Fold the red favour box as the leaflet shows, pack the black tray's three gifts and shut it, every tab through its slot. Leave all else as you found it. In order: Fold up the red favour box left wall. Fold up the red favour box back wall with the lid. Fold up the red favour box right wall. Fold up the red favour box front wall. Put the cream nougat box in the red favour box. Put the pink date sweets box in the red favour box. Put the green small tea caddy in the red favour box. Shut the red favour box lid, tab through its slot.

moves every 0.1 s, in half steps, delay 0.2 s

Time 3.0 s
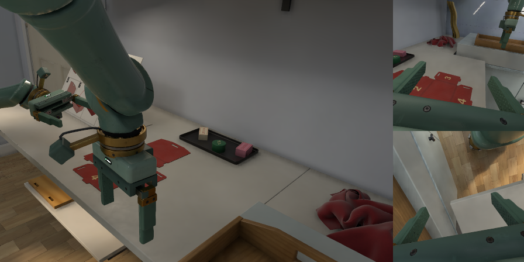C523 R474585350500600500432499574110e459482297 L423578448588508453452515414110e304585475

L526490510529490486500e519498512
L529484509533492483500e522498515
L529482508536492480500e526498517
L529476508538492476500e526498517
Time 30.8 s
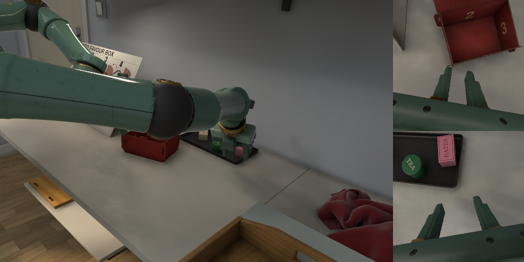C523 R533604450520587546592500461051e488541363 L446599465530593523559500419024e379519496

hold
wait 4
R498496499
hold
R500498500
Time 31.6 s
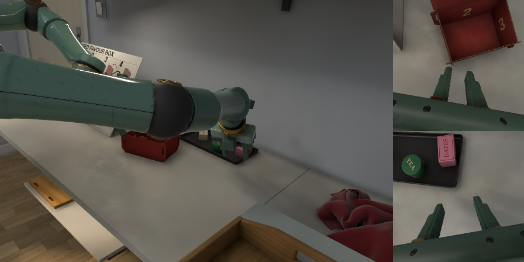C523 R533604450520587546592500461051e488541362 L446599465530593523559500420024e379519496

hold
B501499504
B503495516
B506490531
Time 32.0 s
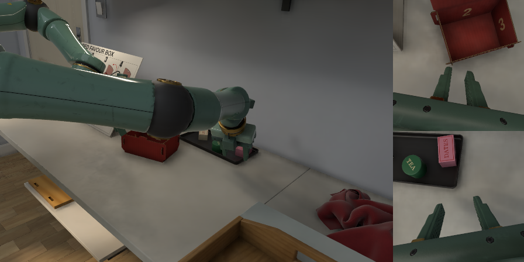C523 R533604451519587546592500461051e489541363 L446599466530593523560500420024e379519496

B509485546
B512482557
B514480565
B514479568
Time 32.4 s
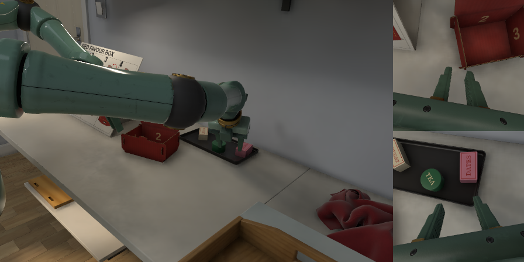C523 R528604471513586548597500474051e496541378 L440599474527593527570500428024e370519496

B513480564
B512482557
B509485546
B506490532
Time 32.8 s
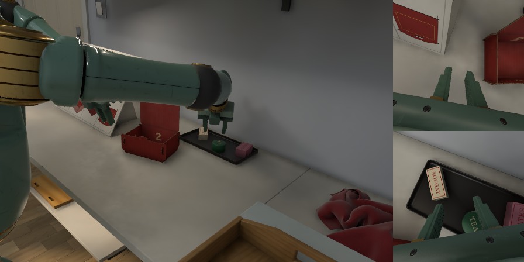C523 R516604503503587550600500495051e503541403 L429599487521593531583500445024e356519494

B503495515
hold
hold
hold
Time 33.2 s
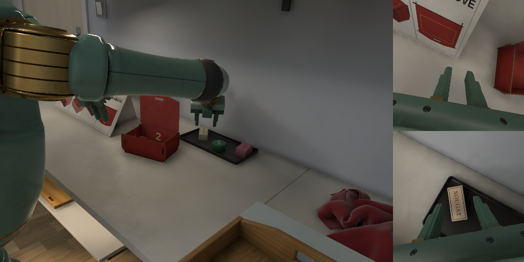C523 R512604509501587550600500499051e504541411 L426599489519593532586500448024e352519492

hold
R494520509498506499500 L499498487500510500500
R490540515496510500500 L500498472500520500503
R491544511 L501498466501528498500
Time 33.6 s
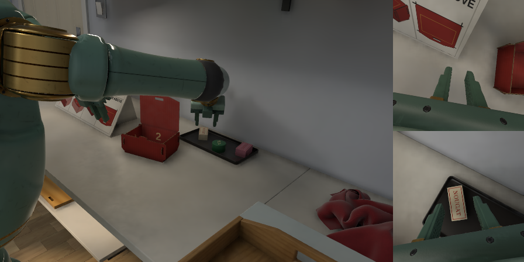C523 R512606509502587550600500497051e503541412 L426599488520593532584500446024e352519492

R497536503500502500500 L502498462501532498500
R498522499 L502498458503534499500
R500508500 L501498460502530501500
L499498476500518500500
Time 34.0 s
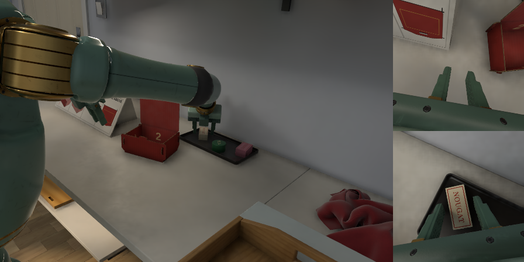C523 R511614511503588548600500494051e499546415 L427599480528592527569500428027e351518493

L499500491
hold
R501498498500500500460
R501498498500500500460
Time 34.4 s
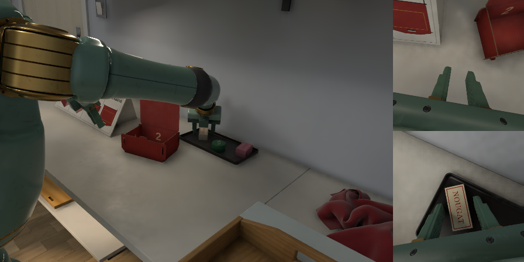C523 R511614511503588548600500494051e499546415 L427599477530592525563500422027e351518493

R498498499500500500460
hold
hold
R500498500500500500460
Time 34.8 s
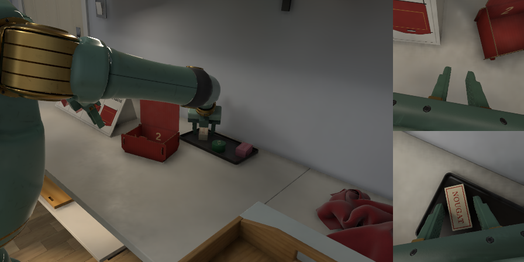C523 R511614511503588548600500494043e499546415 L427599477530592525563500422027e351518493

R500498500500500500490
R500498500500500500490
R499494497500500500490 L499498497500504500500
R499466497 L499498480500516500500
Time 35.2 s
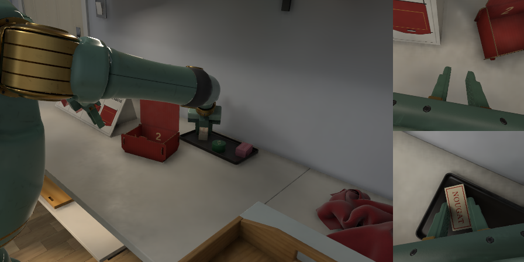C523 R511614511503588548600500494031e499546415 L427599477530592525563500423027e351518493

R494434498500502500500 L500498463501526498503
R481412493500504500500 L499498459501530498500
R467406487500508500500 L499498459500532500500
R455406484500510500500 L500498468500526500500
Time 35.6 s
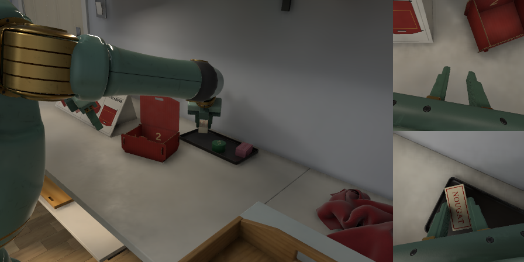C523 R509602510504587548600500492031e503539413 L427598471535592520549500413030e350518493

R449410482499510502500 L501498477501518498500
R449408482499512502500 L499498487
R448410479500512500500 L498500495500502500500
R443416475498512499500
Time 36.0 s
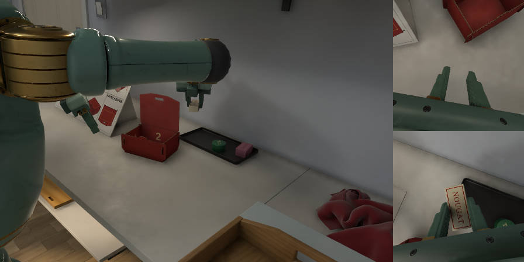C523 R499582506508587548599500484031e508527408 L427598465538591515536500407030e350518493

R439424469497512501500
R434446456499512502500 L501498498
R432468444499512502500
R430484439500512500500
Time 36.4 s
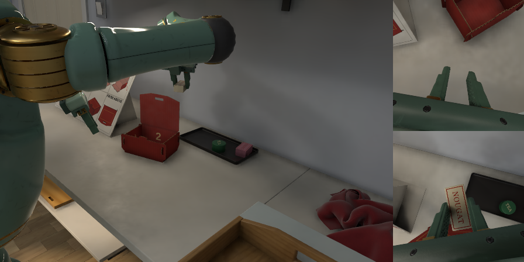C523 R486566499512587547597500475031e508517406 L427598465538591515536500407030e350518493

R430496437498512499500
R430510437497512501500
R433526441497510501500
R451556461499508502500
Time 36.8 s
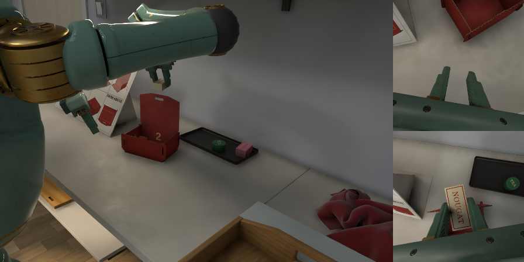C523 R471565485517587546594500466031e509514404 L427598465538591515536500407030e350518493

R468584483499506502500e491536522
R481598499498504499500 Le503492499
R488596504
R490580503500502500500
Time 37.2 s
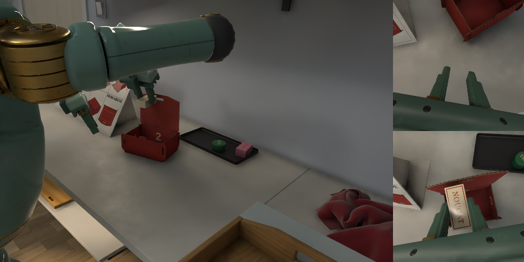C523 R464582481519588544592500461031e507521409 L427598465538591515536500407030e351517493

R493560501502502501500
R496532500
hold
R501498498
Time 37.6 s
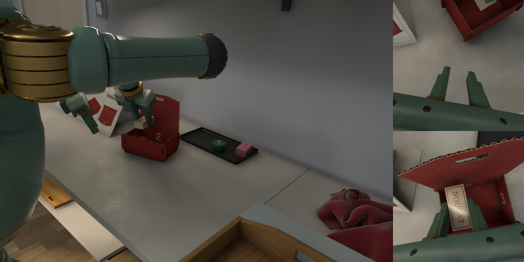C523 R462596481519587544592500460031e505529412 L427598465538591515536500407030e351517493

hold
R500502500
R500522500
R500546500500502500500
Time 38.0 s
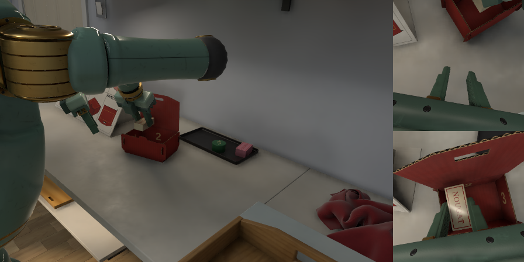C523 R462596481519587545592500460031e505529411 L427598465538591515536500407030e351517493

R500564500
R499568497
R499556497
R501540498
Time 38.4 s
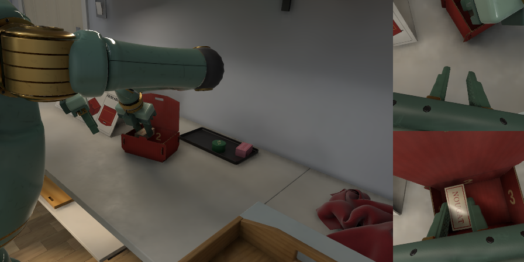C523 R462609481520588544591500459031e504537412 L427598465538591515536500407030e351517493

R498522499
R500508500500500500510
R499502497500500500507
R499494497
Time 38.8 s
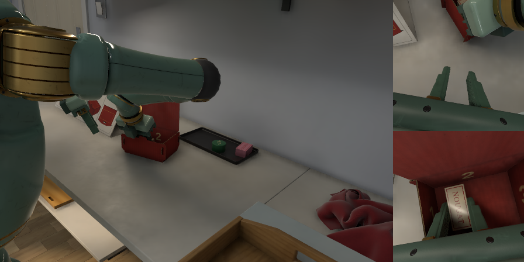C523 R462615482520588544591500459041e503541412 L427598465538591515536500407030e351517493

R498468499
R502438501e508456501
R512418496
R525418491500502500500
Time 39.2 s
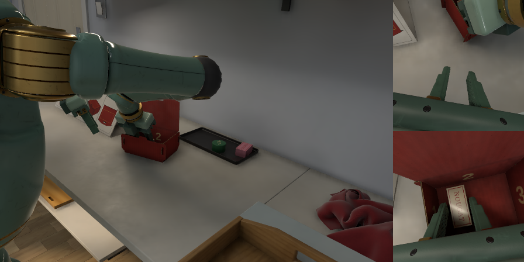C523 R462608481520587544591500459038e504536412 L427598465538591515536500407030e351517493

R555448481497504501500
R582480473
R595496467497504501500
R598498466
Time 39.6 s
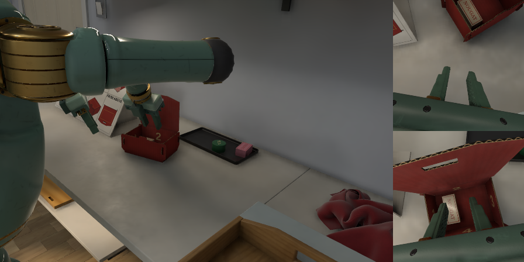C523 R474596478520588543591500458038e511529403 L427598465538591515536500407030e351517493

R597496468500504500500e529492428
R597496468500506500512e523490432
R597500472498504499500
R601504480497504501500
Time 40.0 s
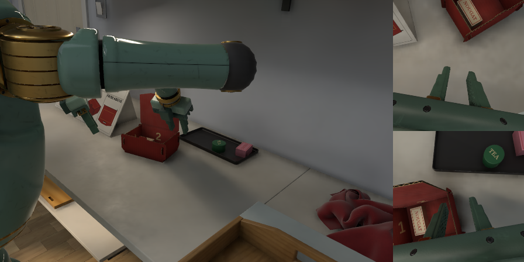C523 R495596471521588542589501455038e518528386 L427598465538591515536500407030e351517493

R600508493497504501500
R597512505498506499500
R597516517
R595520526500504500500
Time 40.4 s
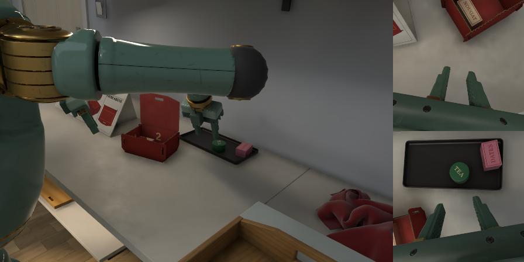C523 R518598469521589540588500452050e519529379 L427598465538591515536500407030e351517493

R592522528498504499500
R588520529498504499500
R570514524500504500500
R552510516
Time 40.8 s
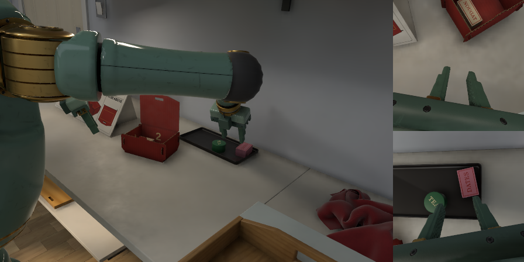C523 R538603475522590538586500450050e518532385 L427598465538591515536500407030e351517493

R527504509501502498500
R507500505
hold
R498500499
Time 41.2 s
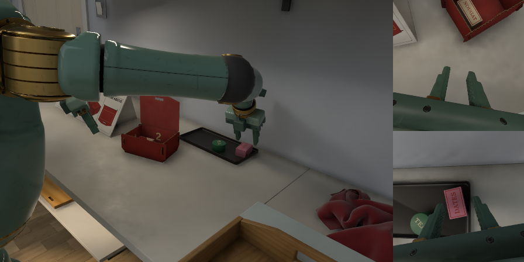C523 R545604478523590538586500448050e516534389 L427598465538591515536500407030e351517493

hold
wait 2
R497500501
hold
hold
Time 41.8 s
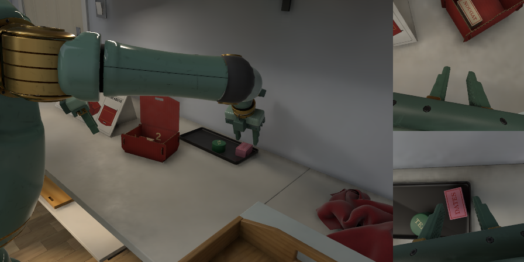C523 R545604478523590538586500448050e516534389 L427598465538591515536500407030e351517493

R500498500
hold
R499508504
R496524511500498500500
R495532513
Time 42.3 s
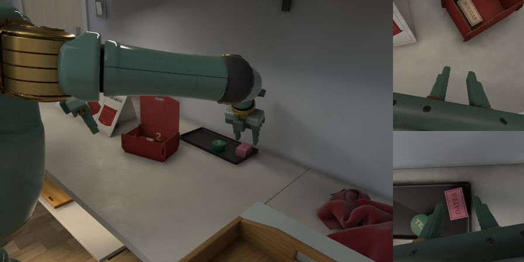C523 R545605479523590538586500448050e516535390 L427598465538591515536500407030e351517493

R497530507
R499522502
R500512500
hold
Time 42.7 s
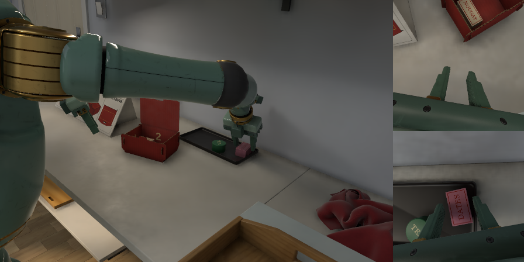C523 R545612480522590538586500449050e514538393 L427598465538591515536500407030e351517493

hold
R499498497500500500460
R499498497500500500460
R500498500500500500465
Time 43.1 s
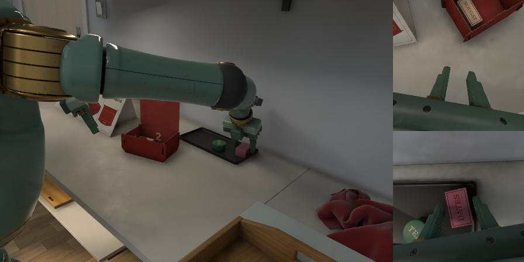C523 R544613480522590538586500449035e514539393 L427598465538591515536500407030e351517493

R500498500
R498494499
R496466499e506476496
R489438496
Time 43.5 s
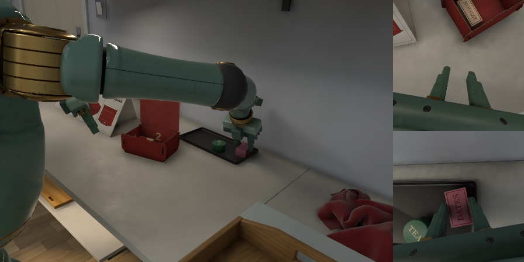C523 R544611480522590538586500449035e514539393 L427598465538591515536500407030e351517493

R457440483500498500500
R425456472499496502500
R408470465499496502500
R403478463499496502500
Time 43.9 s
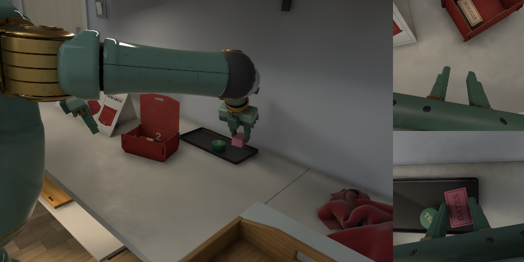C523 R536601477522590538587500450035e518530386 L427598465538591515536500407030e351517493

R401480462499494502500
R400482464497494501500
R398482470500496500500
R397484478500496500500
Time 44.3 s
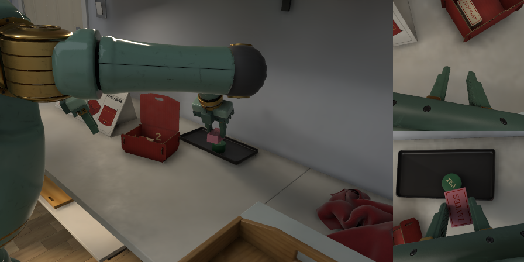C523 R514596469521590539589500453035e519527379 L427598465538591515536500407030e351517493

R395488494499494502500e493488534
R396494512499494502500
R399500531497494501500
R406500540
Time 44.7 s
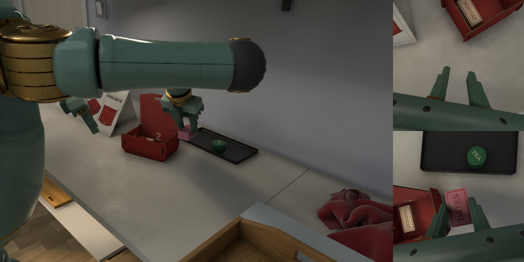C523 R492593467519590540590500457035e518526385 L427598465538591515536500407030e351517493

R423500536500496500500
R444502527
R471500514
R490498504
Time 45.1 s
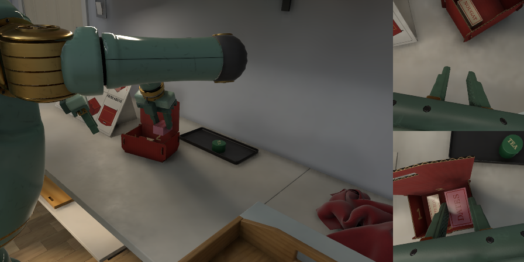C523 R475594475518590540591500459035e512526400 L427598465538591515536500407030e351517493

hold
hold
R501524498
R501550498
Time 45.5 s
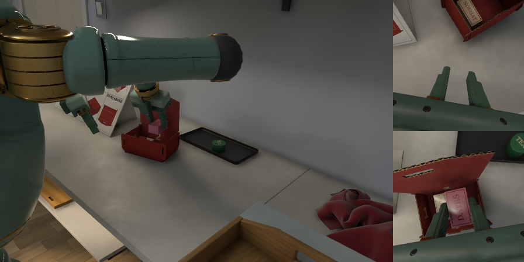C523 R474594475518590540591500459035e512527402 L427598465538591515536500407030e351517493

R501566498500498500500
R501568498e493534506
R501558498e494528504
R499540497e495522502
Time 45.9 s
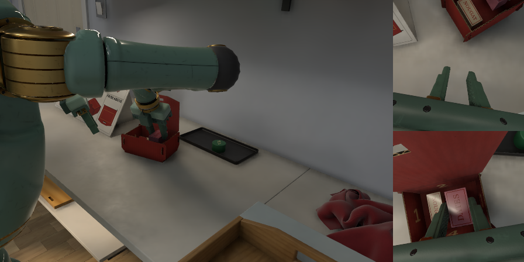C523 R474607475517590539592500460035e511534403 L427598465538591515536500407030e351517493

R499524497
R498510499500500500510
R498502499500500500507
hold
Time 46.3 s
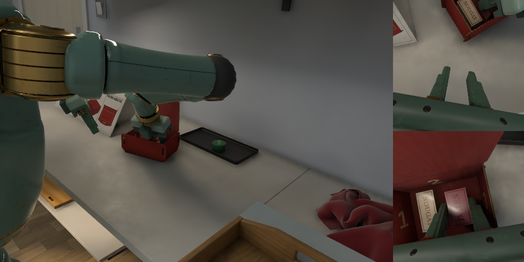C523 R474613475518590540592500460045e510537403 L427598465538591515536500407030e351517492

hold
R501492498
R500468500
R503440499
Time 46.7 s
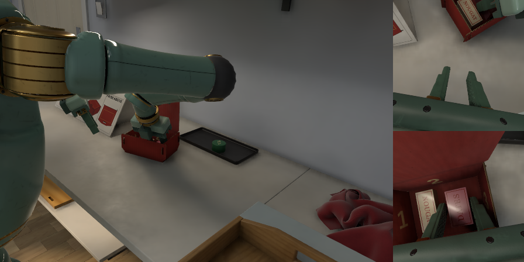C523 R474613475518590540592500460042e510537403 L427598465538591515536500407030e351517492

R515426495
R533428492
R562454486
R587482483
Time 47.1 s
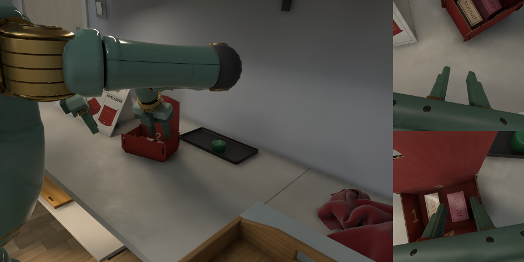C523 R480597474518590540592500460042e513529399 L427598465538591515536500407030e351517492

R598498486e521494442
R599504495e515496457
R596512508498500499500e508502475
R593518520497500501525
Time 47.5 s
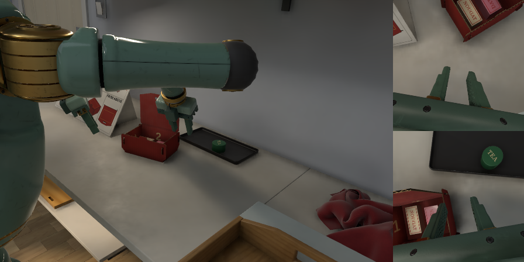C523 R498597472517590540592500460042e518527387 L427598465538591515536500407030e351517493

R588522533
R580526537
R564522534
R545516527
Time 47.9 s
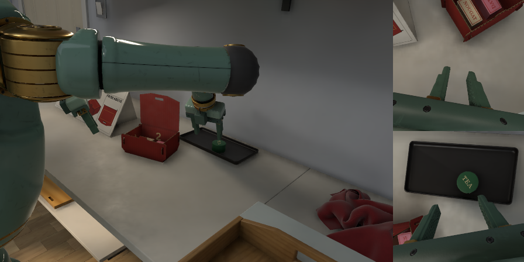C523 R518602479516591538592500460067e517530389 L427598465538591515536500407030e351517492

R524508514
hold
hold
hold
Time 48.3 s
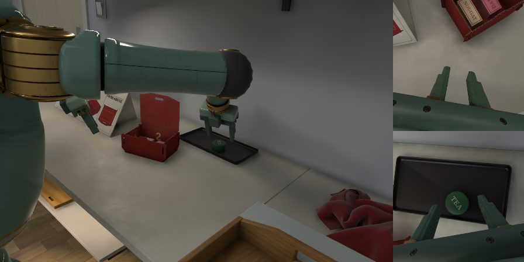C523 R525604483516591539592500460067e516532392 L427598465538591515536500407030e351517492

R495522507
R495544513
R496544511
R497534503
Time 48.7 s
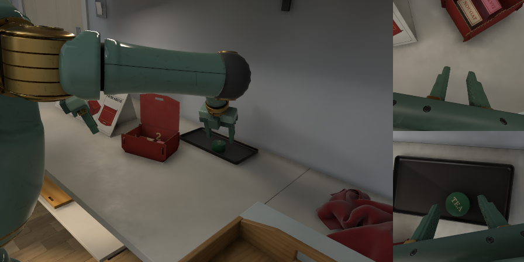C523 R524609484517591539592500460067e514535394 L427598465538591515536500407030e351517492

R498520499
R501508498
hold
hold
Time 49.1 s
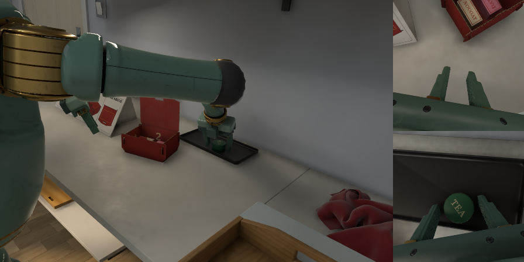C523 R524614485517591539592500460067e513538396 L427598465538591515536500407030e351517493

R498498499500500500460
R499498497500500500460
R498498499500500500460
R500498500500500500490
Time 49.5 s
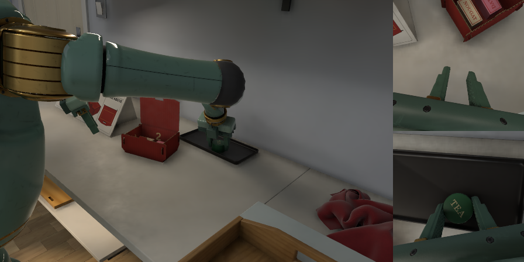C523 R524615485517591539592500460045e513538396 L427598465538591515536500407030e351517492

R500494500500500500490
R499470497500500500490
R493444495
R468440483
R441450470
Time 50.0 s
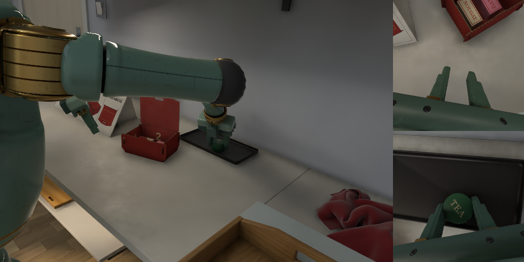C523 R524610484517591539592500460045e515535394 L427598465538591515536500407030e351517493

R426462459e513468468
R420472457
R417476456
R413480459
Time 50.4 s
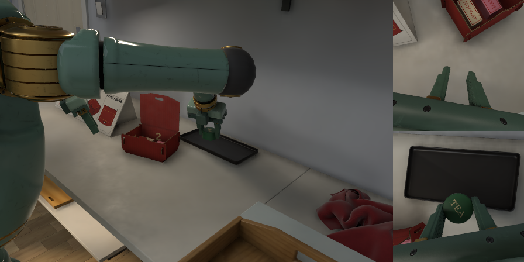C523 R511600477517590539592500460045e517528387 L427598465538591515536500407030e351517492

R411482470
R407486484
R409492506
R416498527e475496568
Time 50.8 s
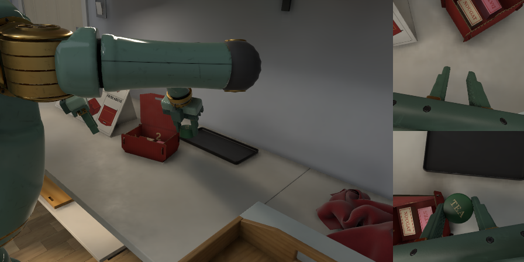C523 R492596470517590539592500460045e517527389 L427598465538591515536500407030e351517492

R432502529e472498564
R452502524e477502547
R473500513
hold
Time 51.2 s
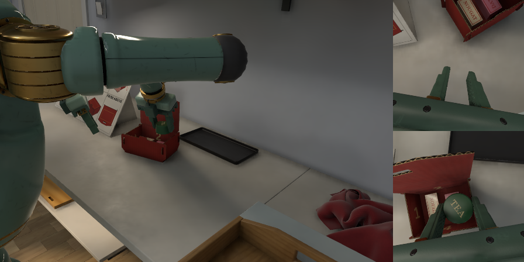C523 R475596474517591538592500460045e512526401 L427598465538591515536500407030e351517492

hold
hold
R499514497
R501532498
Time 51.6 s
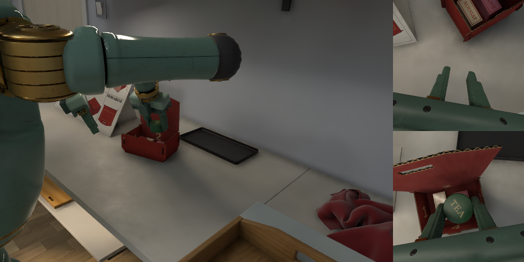C523 R473596476517591539592500460045e511527402 L427598465538591515536500407030e351517492

R501544498
R501544498
R501536498
R498526499
